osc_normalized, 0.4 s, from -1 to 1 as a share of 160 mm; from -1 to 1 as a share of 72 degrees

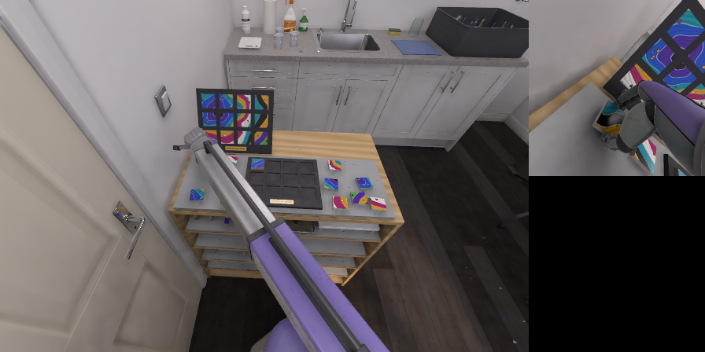R 551 750 44, 0 1 -100, 88 48 1, 50, tips 15 14 122, 23 79 123, 6 79 123, -8 30 72, -17 30 63. Base. Camera 25 208 751, 58 29 -76, 45 -90 0

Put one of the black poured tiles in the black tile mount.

[0.066, -0.176, 0.124, -0.001, 0.000, 0.082, 0.24, 0.000, 0.000, 0.000, 0.000, 0.000, 0.000, 0.000, 0.000, 0.000, 0.001, -0.008, -0.028, -0.002, 0.005, -0.021, 0.000, 0.000, 0.000]
